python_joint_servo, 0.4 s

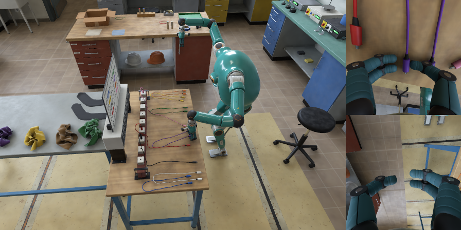R joints 92 115 -59 102 111 -97 -74, 393 -490 260, 1 0 -100, 1 100 0, 24, tips 0 -21 129, 12 20 130, -12 20 130. L joints 22 77 -3 105 76 -90 126, 405 465 1, -1 -1 -100, 25 -97 1, 24, tips 0 21 129, 12 -20 130, -12 -20 131. Torso joints 416. Base. Camera 601 1529 1300, -4 -71 -70, -100 7 -1
right.servo_j([1.614, 2.000, -1.025, 1.788, 1.933, -1.698, -1.293])
right.gripper.move(0.024)
right.move_thumb(0.000, -0.021, 0.129)
right.move_index(0.012, 0.020, 0.130)
right.move_middle(-0.012, 0.020, 0.130)
left.servo_j([0.392, 1.351, -0.057, 1.827, 1.330, -1.566, 2.202])
left.gripper.move(0.024)
left.move_thumb(0.000, 0.021, 0.129)
left.move_index(0.012, -0.020, 0.130)
left.move_middle(-0.012, -0.020, 0.131)
torso.move(0.416)
base.move(0.000, 0.000, 0.000)

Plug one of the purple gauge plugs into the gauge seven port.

right.servo_j([1.615, 1.999, -1.024, 1.788, 1.933, -1.699, -1.292])
right.gripper.move(0.023)
left.servo_j([0.382, 1.347, -0.055, 1.827, 1.322, -1.552, 2.195])
left.move_index(0.012, -0.021, 0.130)
